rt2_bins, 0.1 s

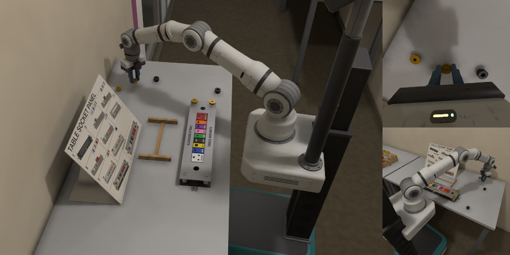R 737 -275 40, 1 0 -100, -58 -81 0, 25. Base. Camera 179 1176 1145, 14 -72 -68, -98 -20 1

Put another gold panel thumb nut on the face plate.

0 116 145 132 128 128 165 255 128 128 128
